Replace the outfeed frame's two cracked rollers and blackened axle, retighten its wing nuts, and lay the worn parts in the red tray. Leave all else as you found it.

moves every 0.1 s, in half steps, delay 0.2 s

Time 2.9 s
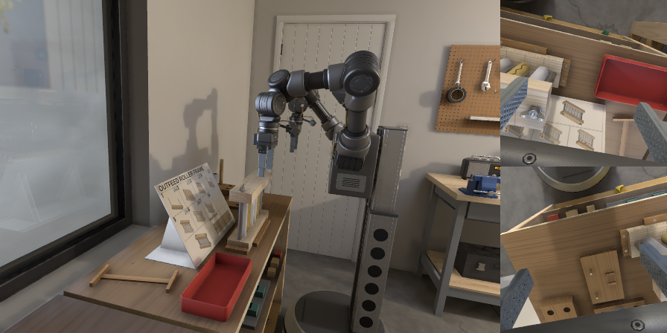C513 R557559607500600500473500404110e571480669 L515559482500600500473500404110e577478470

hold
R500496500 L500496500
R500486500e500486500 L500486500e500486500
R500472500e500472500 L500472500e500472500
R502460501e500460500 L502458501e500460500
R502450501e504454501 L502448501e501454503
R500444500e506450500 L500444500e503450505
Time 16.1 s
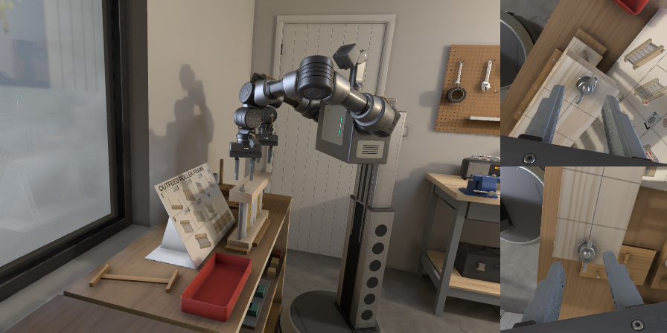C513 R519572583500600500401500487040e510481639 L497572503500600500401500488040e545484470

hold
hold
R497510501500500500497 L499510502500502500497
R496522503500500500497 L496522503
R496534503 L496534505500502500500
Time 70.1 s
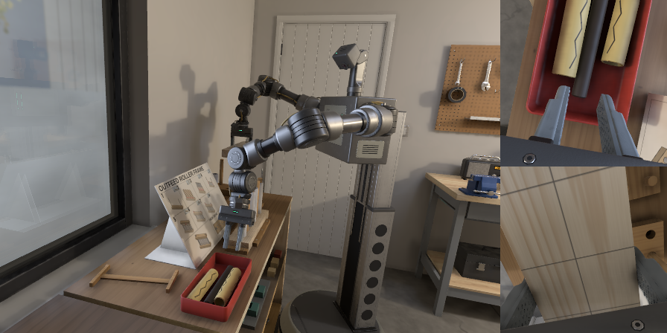C513 R491570640500600500404500527085e520479689 L491613464490593466404500527030e544516464

L512390530526500492500e520418481
L512388530526500492500e520402490
L515388529526500492500e523404493
L513394528526500492500e521418499
L511402528524500492500e521428503
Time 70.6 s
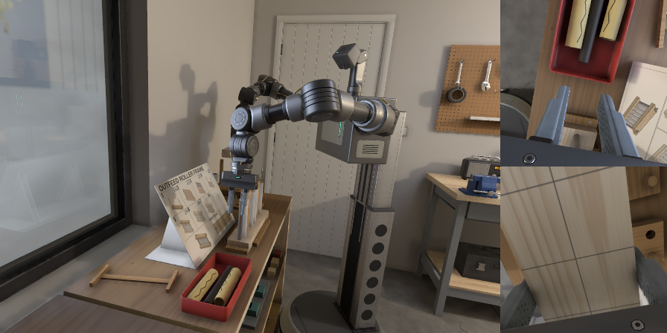C513 R491570640500600500404500527085e520478689 L494585471495599486404499527030e549495459

L509420522519500493500e515446505
L506442516513500495500e509466504
L505470509508500497500
L501486503
L503498499
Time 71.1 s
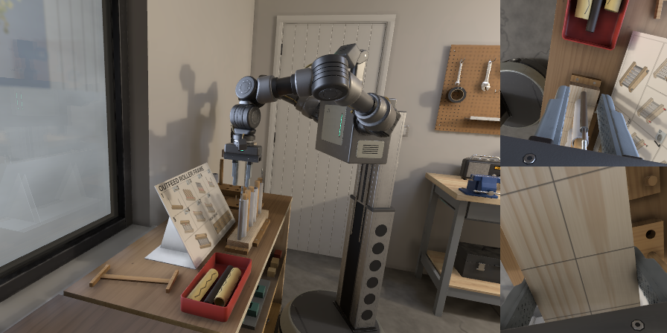C513 R491570640500600500404500527085e520478689 L495568476500600500404500527030e553483460

hold
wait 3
B500500496
B500500488
B500500478
L500498504 B500500468
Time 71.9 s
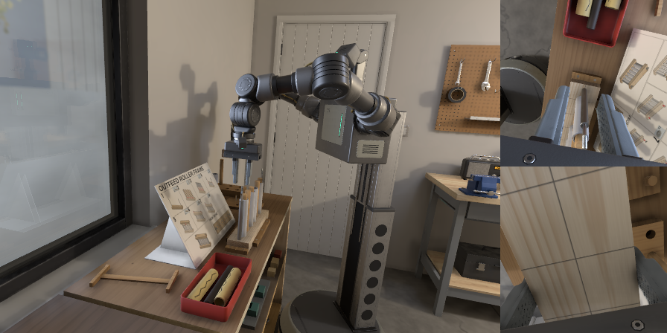C513 R492570641500600500404500528085e522478691 L494568477500600500404500528030e551483461

R502496505 B500500460
L498498504 B500500453
B500500446
R502496501 L502500501 B500500438
B500500433
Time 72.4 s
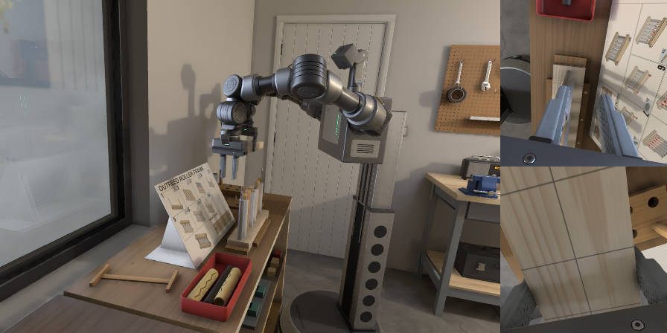C513 R500570659500600500408500540085e539478706 L480567496500600500409500540030e533483474

L501498502 B500500429
B500500424
L502498502 B500500419
R504496500 B500500418
B500500417
